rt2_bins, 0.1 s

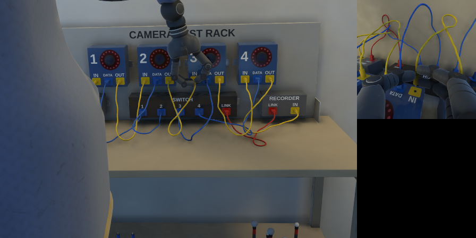R 921 -424 972, 10 -27 -96, 11 96 -26, 2, tips 0 -14 159, 15 9 161, -15 13 161. Camera -501 -284 1294, 95 -5 -30, -6 -100 -3

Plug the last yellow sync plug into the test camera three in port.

0 131 128 128 128 128 129 255 128 128 128 128 128 128 128 128 128
